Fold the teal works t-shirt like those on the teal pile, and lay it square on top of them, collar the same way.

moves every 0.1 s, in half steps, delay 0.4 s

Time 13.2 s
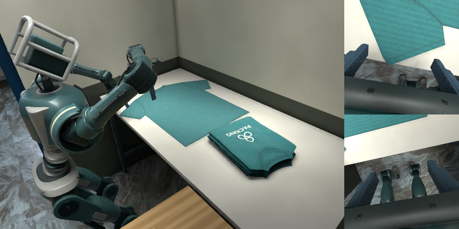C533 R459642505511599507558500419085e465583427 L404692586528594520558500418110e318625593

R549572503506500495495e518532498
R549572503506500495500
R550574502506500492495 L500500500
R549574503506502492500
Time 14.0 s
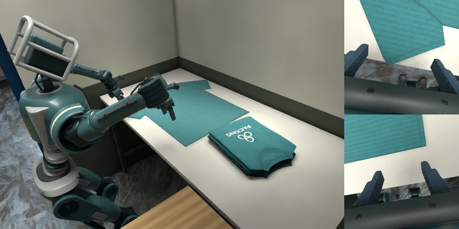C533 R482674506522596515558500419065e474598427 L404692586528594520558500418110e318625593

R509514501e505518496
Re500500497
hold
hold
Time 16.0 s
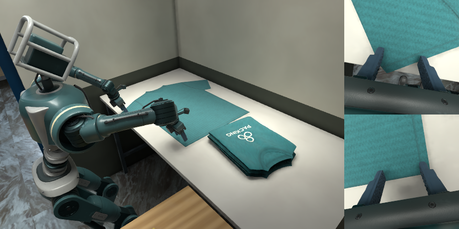C533 R493707507528594520558500418060e479619430 L404707586528594520557500418060e321629594

R500508500 L500508500
R500508500 L500508500
R500510500 L500510500
R500510500 L500510500
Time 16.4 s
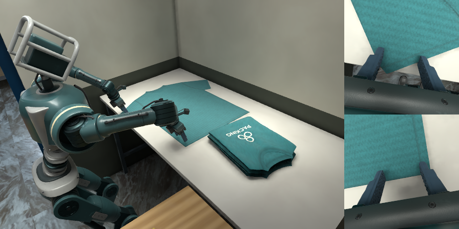C533 R493708507528594520558500418060e480620431 L404708586528594520557500418060e322629594

R500508500 L500508500
R500508500 L500508500
R500510500 L500510500
R500510500 L500510500
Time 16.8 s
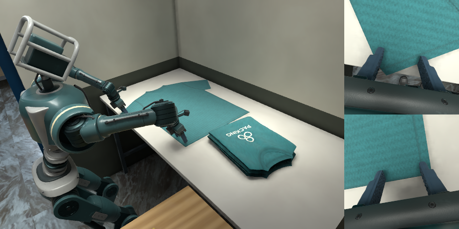C533 R493710507528594520558500418060e480621431 L404710586528594520557500418060e322630594

R500500500 L500500500
hold
hold
R500498500
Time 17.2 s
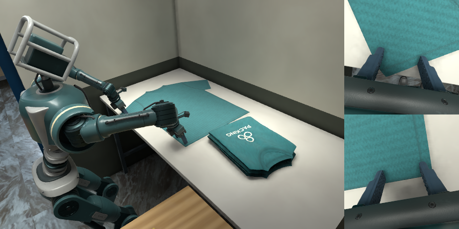C533 R493712507528594520558500418060e480622432 L405712586528594520557500418060e323631595

hold
hold
hold
R502502501 L500502500
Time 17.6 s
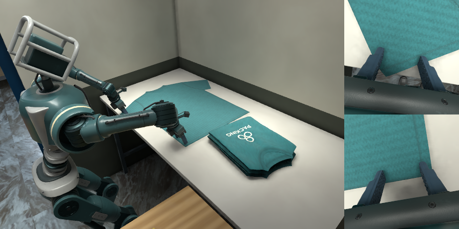C533 R493712507528594520558500418060e480622432 L405712586528594520557500418060e323631595

R502504501 L500504500
R502506501
R502506501 L502504501
R502506501 L502506501499500502500
R502506501
R502508501
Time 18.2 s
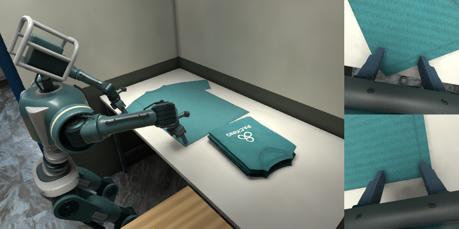C533 R494712507528594520558500418060e480622432 L405712586528594520557500418060e323631595

R502508501500500500494 L500506500500500500494
R499506502
R498508503500500503490 L500506500500500500490
R497508505
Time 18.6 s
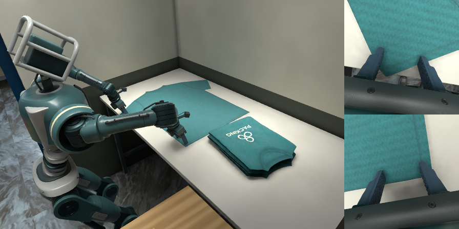C533 R494713507528594520558500418060e480623432 L405712586528594519557500418060e323631595

R497508505502500501492 L499506502500500503493
R494508505
R494508505499500502493 L500508503500500500493
R494508505 L499508502500500500500
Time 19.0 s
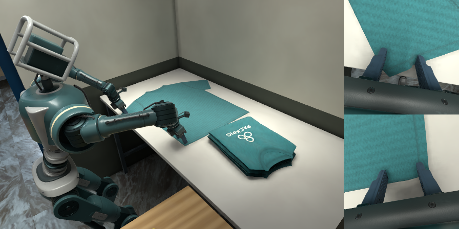C533 R494713508529594520558499418050e480623433 L405712586529594519557499418049e323631595

R497508505500500503494 L498506503499500502494
R497508505
R495508504502500501494 L499508502502500501494
R494508505
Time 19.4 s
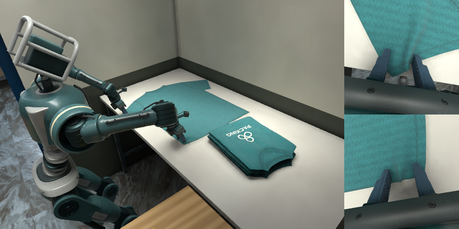C533 R493713509529594520558499418036e480623434 L405712586529594519557499418035e323631595

R494510505499500502494 L497508500499500502494
R495510507499500502500
R497508505499500502493 L498508503500498503493
R495508504
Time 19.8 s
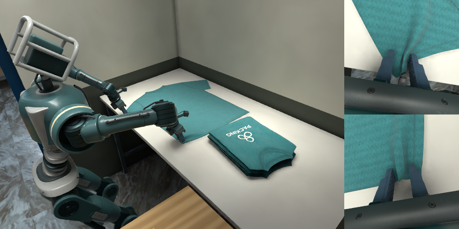C533 R493713510529594520558500418024e479623434 L405712586529594519557499418024e323631595

R495508504502500501496 L499508502499500502496
R494510505
R494510505
R494508505499500502500
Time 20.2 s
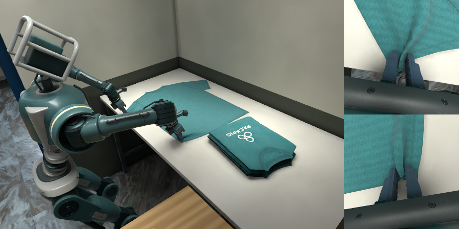C533 R492713511529594520558500418012e479623436 L405712586528594519557499418012e323631595

R494508505
R497510505
hold
R497508500
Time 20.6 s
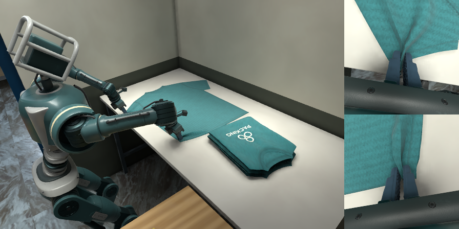C533 R491713512529594521558500418008e479623436 L405712586528594519557499418007e323631595

hold
hold
hold
hold
R495500497498500503500 L494498498500500503500
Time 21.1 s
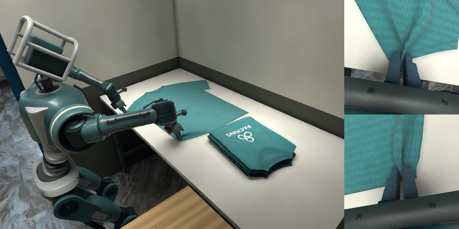C533 R490713513529594520558500418008e479624437 L405712586528594519557499418007e323631595

R490492493497500505500 L489488495499500504500
R489486492497500505500 L487480493499500504500
R487484491497500505495 L487478491498500503500
R487486491498500506500 L487482491497498505500
R485488490497500505500 L487486491498498506500
R484492488497500505500 L484490488497500508500
R484494488497500505500 L482492487494500508500
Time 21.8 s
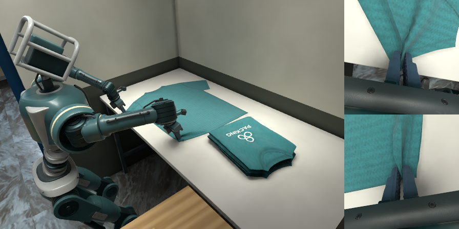C533 R489711512526595518558500418007e479622436 L403710585526595519557500418007e322630594

R482494487495500507500 L482492487494500508500
R480496486495500507500 L480492486494500508500
R479496485495500507500 L480494486494500508500
R477496484495500507500 L478494487493500510500
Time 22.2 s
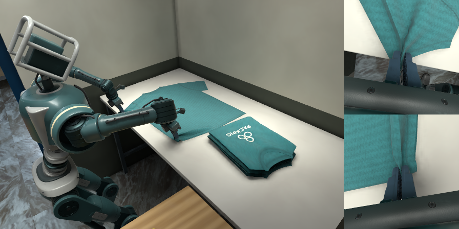C533 R486709510523596516558500418004e479621435 L400706583522596517558501418007e320629594

R477494484497500505500 L477494484493500510500
R477496484497500505500 L476494483494500508500
R476496483495500507500 L474496481494500508500
R472496480495500507500 L473496483493500510500
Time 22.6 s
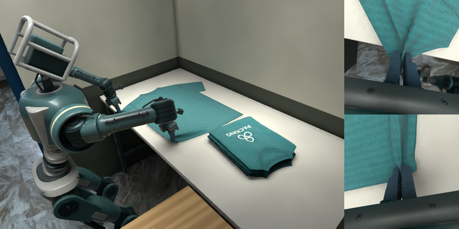C533 R481708507518597513558500418004e479620433 L396705580516598512558501418007e318628594

R472496480495500507500 L474496481494500508500
R471498479495500507500 L472496480494500508500
R471498479495500507500 L469496478493500510500
R469498478495500507500e499494494 L469496478493500510500
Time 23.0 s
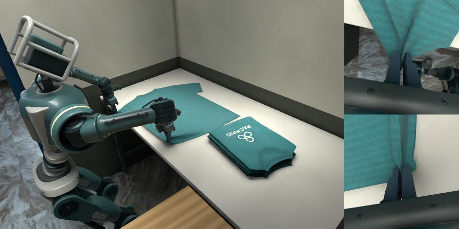C533 R476707503514598510558500418004e479619431 L391704576510599508558501418007e316628593

R467498477495500507500e500490490 L467496477494500508500
R466498476495500507500 L465496477496500509500
R464498474495500507500 L466498476494500508500
R464498474495500507500 L464498474493500510500
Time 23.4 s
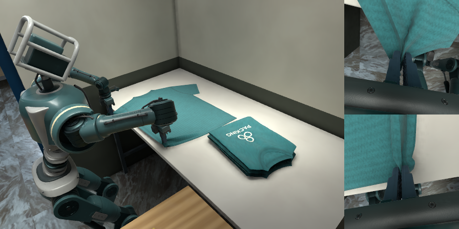C533 R471706499510599508558500418004e479618429 L385703573504600503557500418007e313628592

R464500474495500507500 L463498473493500510500
R463500473497500505500 L463498473493500510500
R460500469495500507500 L461498472494500508500
R464500472495500507500 L463500473494500508500
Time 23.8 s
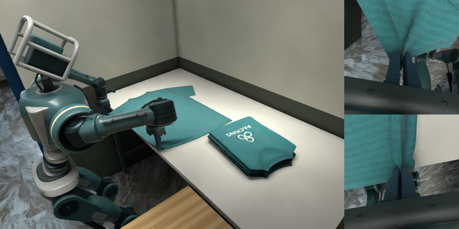C533 R463705493505600504557501418004e479617427 L377702567497600499557501418007e310629591

R476500483 L477500484
L492500494
hold
hold
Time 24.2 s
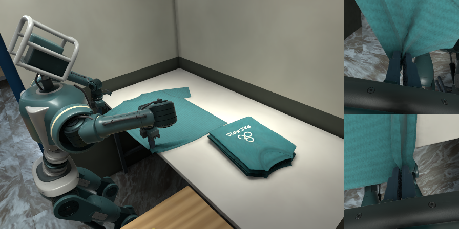C533 R454705488501600501557501418004e479617424 L369702561490599494557500418007e306629590

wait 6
R502494501496498502500 L505480503498500503500
R505486503493498507500 L510458507497498505500
R507484505493500510500e499496502 L515452510497498505500e511482505
R507484505494498508500e499488502 L516454512497498505500
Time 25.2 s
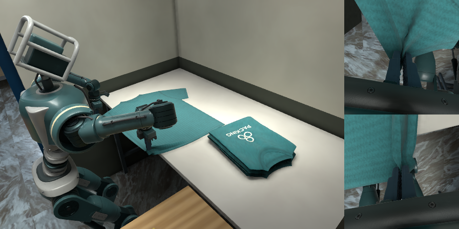C533 R451705486499600500557501418004e479617424 L366702559488599492557500418007e304630589

R508484506494498508500 L517456514497498505500
R510486507493498510500 L518460516495498507500
R510488507493500510500 L523462516495500507500
R510488507493500510500 L524462517497500505500
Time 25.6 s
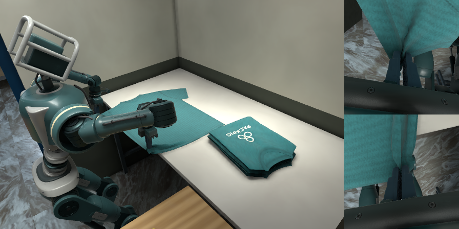C533 R452703486495600496558500419004e479617424 L368695560486599490558500419007e305628589

R510488507493498507500 L523466519497498505500
R511488508493498507500 L525470520497498505500
R513490509493498510500 L529472521498500506500
R513490509493500510500 L531474522498500506500
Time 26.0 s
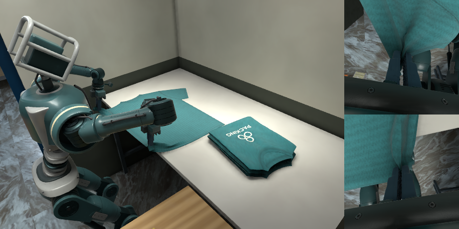C533 R454700487488599491559500419004e479616426 L372685563482597487559500419007e310624591

R515490510493500510500 L534476524497500505500
R516490512493500510500 L535476527497500505500
R520492514493500510500 L540478531497500505500
R520492514494500508500 L543480533497500505500
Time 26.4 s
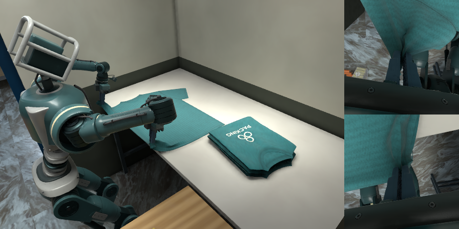C533 R456697489482597486560499420004e479616428 L377679567479597484559500420007e316621593

R520492517494500508500 L546482535497500505500e552484503
R520492517491500509500 L548482536497500505500e556484501
R523494516491500509500 L549484538498500506500e556482498
R523496516494500508500 L546488535498500506500
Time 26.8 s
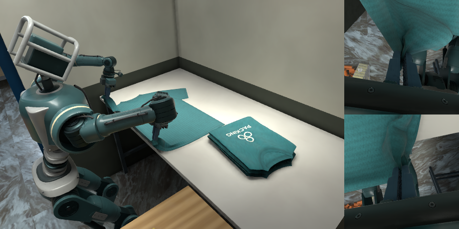C533 R460695491474594480560500420004e479617432 L385673573475595481559500419007e325619594

R515496510 L531492522
hold
L500500500
hold
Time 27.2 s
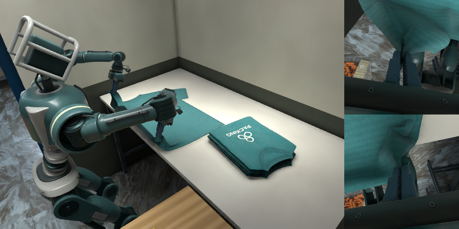C533 R464693495467591475560500420004e479619437 L396669581471593479559500419007e337615594

hold
R498500499499500502500 L498500499 B501500500
R495500497 L495500497 B503500500
R492502494 L492500494 B505500500
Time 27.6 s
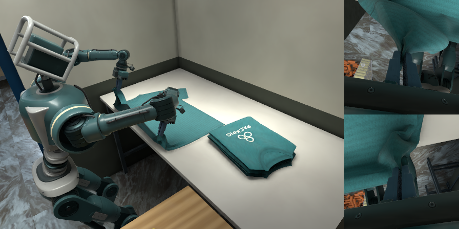C533 R466693496465590474560500420004e478620439 L399668584469593478559500419007e341615594

R489502492 L490500493 B507500500
R485500490e500490493 L487500491 B508500500
R484498488 L484500488 B510500500
R480498486 L480500486 B511500500
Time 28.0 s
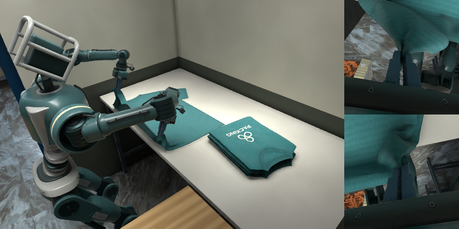C533 R466693496465590474560500420004e479620440 L399668584470593478559501419007e341615594

R480500483 L479500485 B513500500
R478500482 L477500484 B514500500
R476500483 L476498483 B515500500
R474502481 L476498483 B515500500
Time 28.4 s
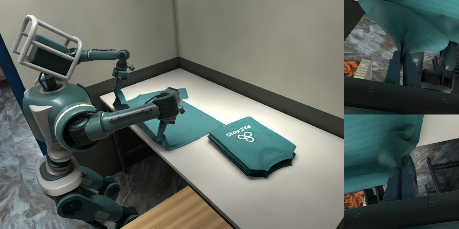C533 R465693496465590474560500420004e482618440 L399668584470593478559501419007e341615597

R474500481 L474500481 B516500500
R474500481 L474500481 B516500500
R474500481 L474500481 B516500500
R474500481 L474500481497500500500 B516500500
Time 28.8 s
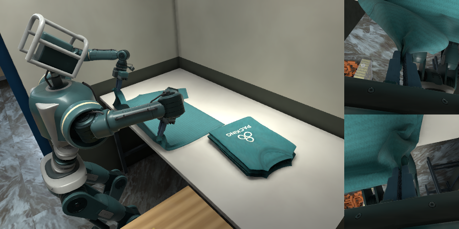C533 R466693496465590474560500420004e487618440 L399668584470593479559501419007e341616600

R474498481 L474500481 B516500500
R477500481e499492492 L477500484 B515500500
R480500483 L479498485 B513500500
R480498486 L479498485 B512500500
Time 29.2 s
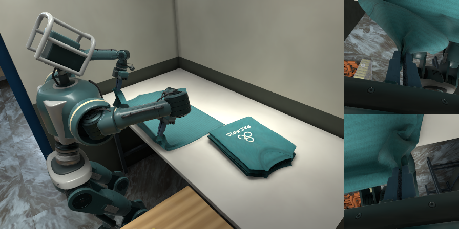C533 R466693496465590474560500420004e493618440 L399668584470593479559501419007e341617604

R482500487 L482500487 B511500500
R484500488 L485500490 B510500500
R487500491 L489500492 B508500500
R490500493 L490500493 B506500500
